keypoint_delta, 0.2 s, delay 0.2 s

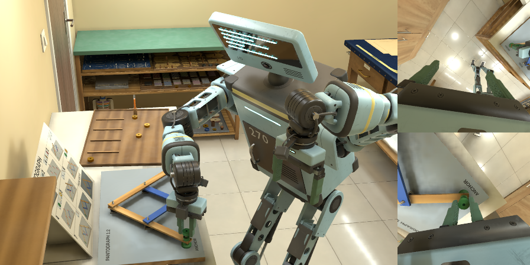R -23 990 1208, 0 100 0, 93 0 -37, 25. L 239 679 994, 0 100 0, -61 0 79, 110. Base. Camera 1067, 1 47 88, 100 -1 0

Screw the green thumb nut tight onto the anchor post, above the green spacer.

R500506500507499497492499503 L500500500 B500500500
